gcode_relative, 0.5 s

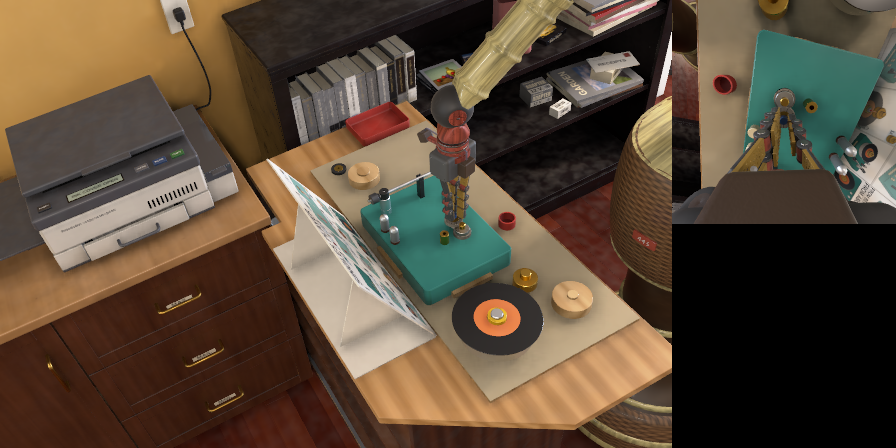R 550 -253 111, 1 0 -100, 99 11 1, 11. Camera 1277 581 1207, -33 -63 -71, -81 57 -13

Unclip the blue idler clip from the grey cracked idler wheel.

G91 G1 X0.7 Y-20.9 Z13.1 A0.0 B0.0 C0.0 S0.0
